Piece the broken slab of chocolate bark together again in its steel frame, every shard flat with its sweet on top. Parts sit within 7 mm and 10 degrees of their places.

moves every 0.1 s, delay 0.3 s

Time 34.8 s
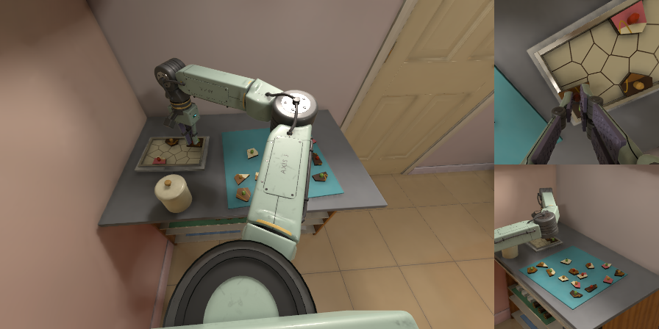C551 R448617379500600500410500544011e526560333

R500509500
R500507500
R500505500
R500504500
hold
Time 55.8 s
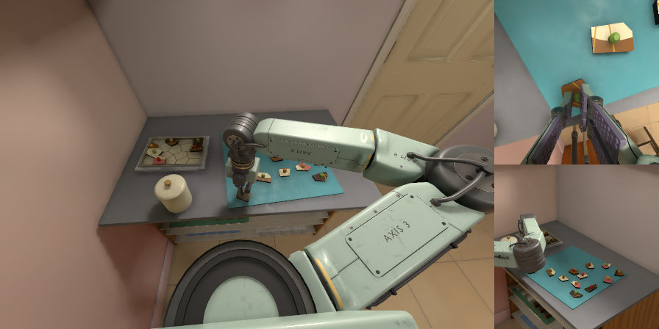C551 R497625325500600500596500473011e578556285

R481481513500482500500
R470486523500470500500
R461493529500461499500
R455498533500456499500
R453500534500454500500e458514550
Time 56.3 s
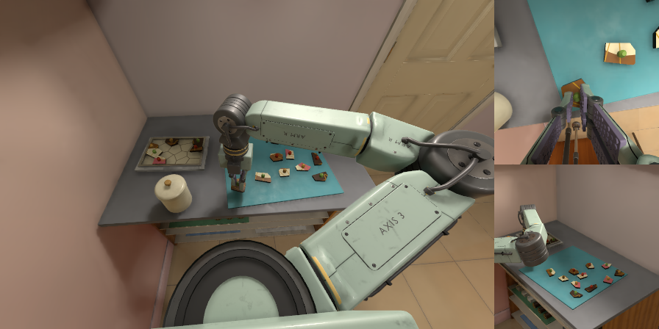C551 R489615332500600500600500501011e572553295

R451500535500453501500
R453501535501454501500
R453501535501453500500
R452500535501453500500
R452500536501453501500
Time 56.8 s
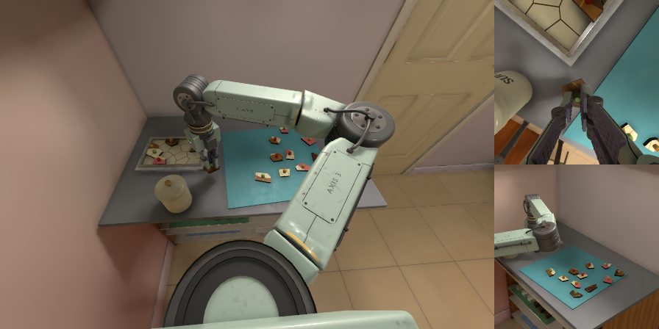C551 R464615351500600499564501577011e549559321

R453502535501454501500
R453503534501454501500
R457504532501458500500
R466505526502465500500
R478505517502477501500
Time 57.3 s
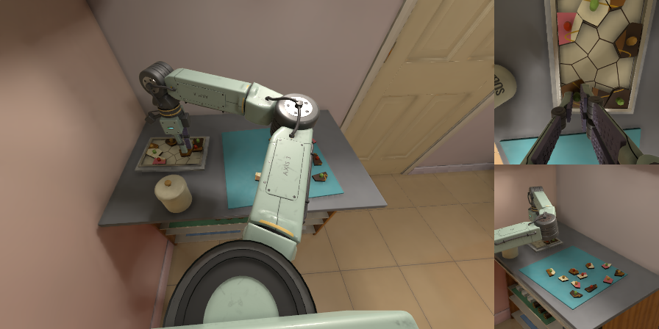C551 R435615371500600498473502596011e520563335

R490504509501489501500
R497502505
R499500502501499500500
hold
R501500500
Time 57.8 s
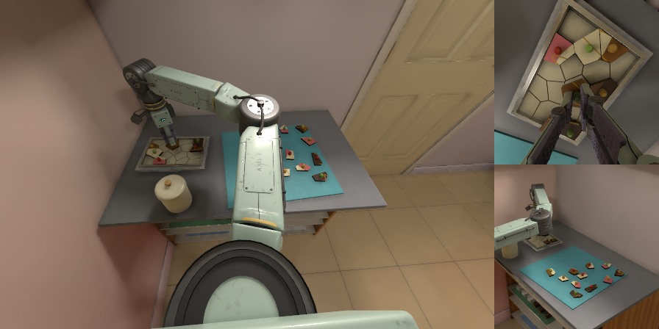C551 R427617378500600499446501584011e507565337

R501501500
R500504500
R500507500
R500509500
R500509500
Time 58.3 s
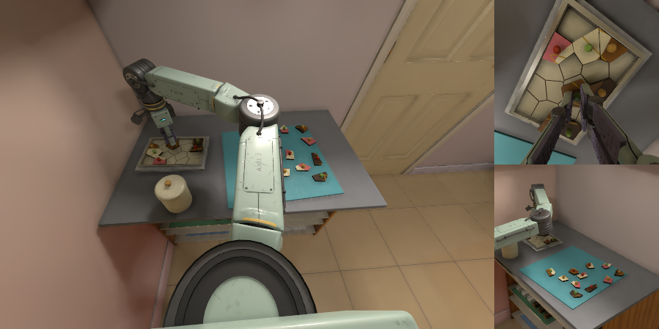C551 R427618378500600500446500584011e507565337

R500508500
R500507500
R500506500
R500504500
hold
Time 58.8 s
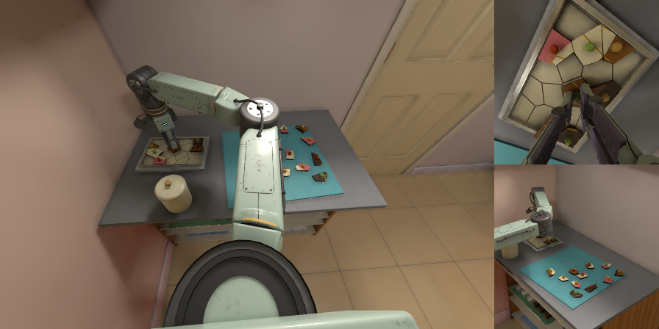C551 R427623378500600500446500584011e507567337

hold
R500500500500500500508
hold
hold
hold
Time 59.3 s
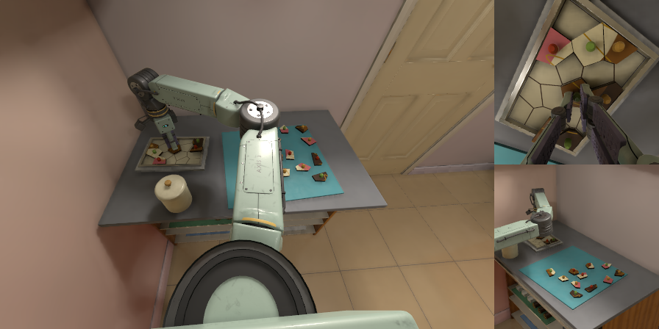C551 R427624378500600500446500584014e507568337

R500499500500500500490
R500495500
R501491500
R504486499
R510483496500500500515
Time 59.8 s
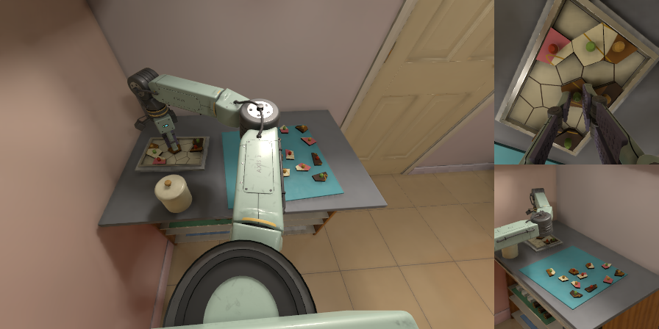C551 R427623378500600500446500584015e507567337

R523484491500499500500
R538488485
R550494481499499500500
R558498478499499500500e560504482
R560500476499499500500e559506478
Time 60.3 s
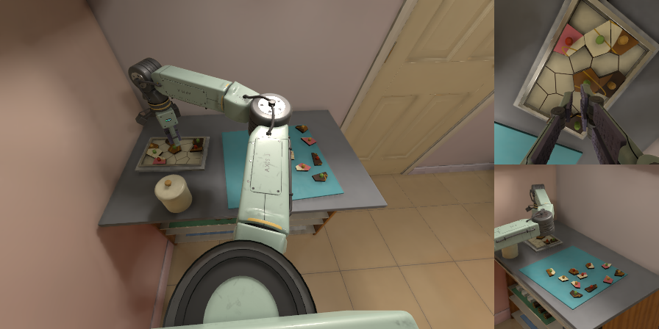C551 R437615374500600501445500583020e518563335

R561501476499498500500
R560501477
R561501476499499499500
R560500476499499499500
R560500476499498500500
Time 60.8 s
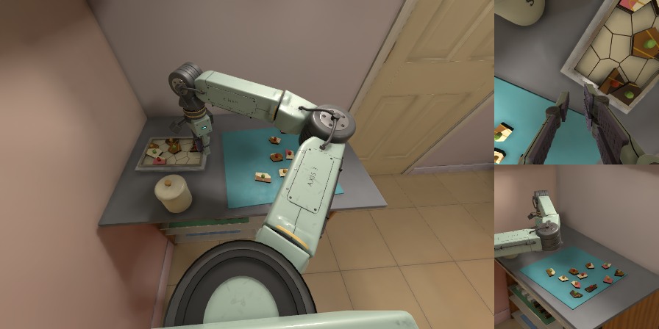C551 R469614361499600501443499582023e550565321

R560503476
R559506477499499499500
R554509479499499499500e532502451
R545510483e524493455
R530509489
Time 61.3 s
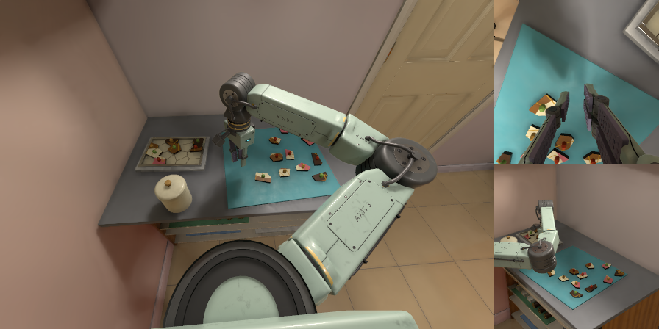C551 R501616348500600501441499581023e574568296

R516507494
R505504498500499499500
hold
R500500500500500500500
hold
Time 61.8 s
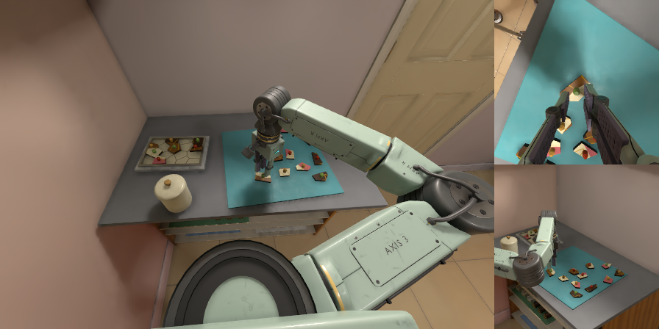C551 R515619343500600500440500580023e582567282

hold
R500504500
R500509500
R500512500
R500512500500500500496
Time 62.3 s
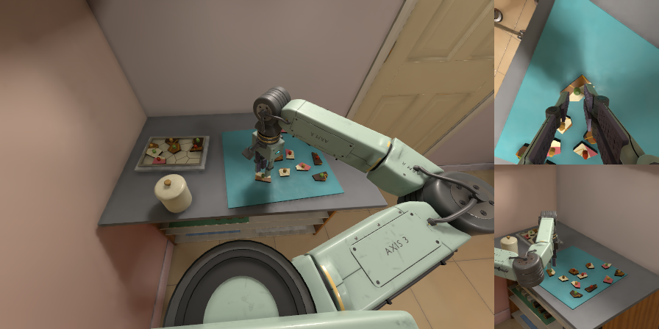C551 R515620343500600500440500580023e582568282

R500509500
R500505500
R500502500
hold
R500500500500500500490
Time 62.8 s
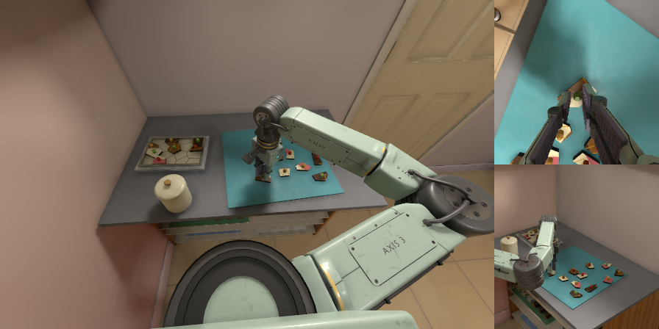C551 R515625343500600500440500580019e582570282

hold
hold
hold
hold
hold
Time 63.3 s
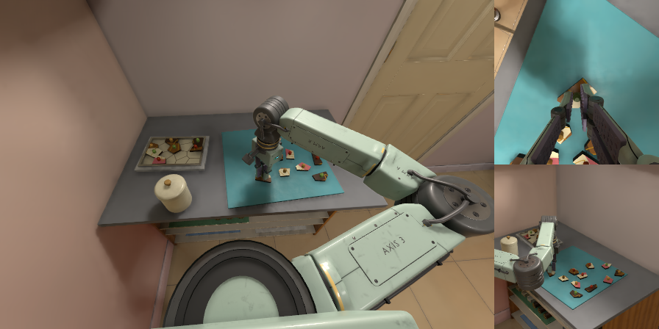C551 R515625343500600500440500580011e582570282

R500494500
R499488500
R497482501500503500500
R494479503500507500500
R486481506500517500500
R478486509500529500500
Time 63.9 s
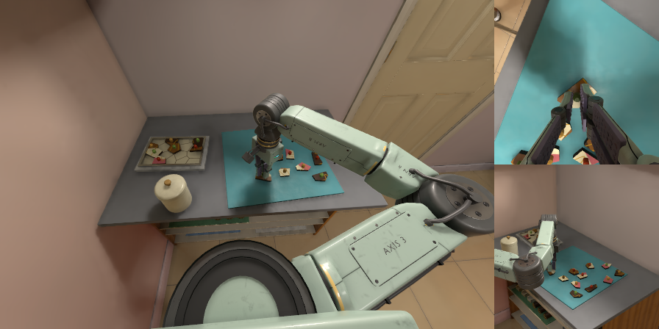C551 R515622343500600500440500580011e581568282

R471493512500538500500
R467498514500542500500
R465500514500543501500
R465500514500544501500
R465500514500545500500
